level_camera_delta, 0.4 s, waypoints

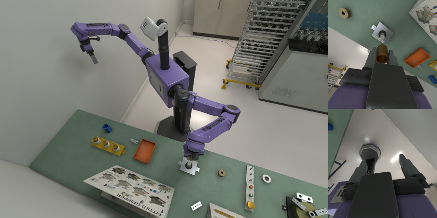R -567 632 945, 0 100 0, -49 0 87, 94. L 97 799 251, 0 100 0, -100 0 -8, 34. Base. Camera 1021, -5 81 58, 100 7 0

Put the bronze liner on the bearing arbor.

R500500500 L499593501500500500490 B500500500
